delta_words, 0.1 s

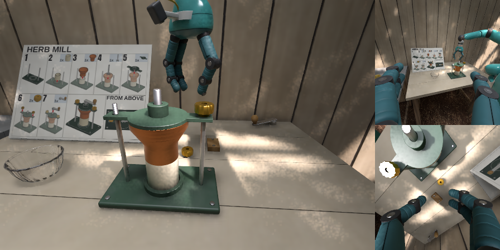R 6 56 344, 0 100 0, -72 0 69, 44, tips 0 -31 145, 12 30 147, -12 30 147. L -456 -141 -161, 35 11 93, 94 0 -35, 126, tips 0 75 145, 12 -74 147, -12 -74 147. Base. Head -26 23. Camera 234, 0 39 92, 100 0 0

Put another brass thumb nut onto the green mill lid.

R left 2 down 14 away 10 ccw 18 open 1t500500500i500501500m500500500 L right 0 B500500500 E501500
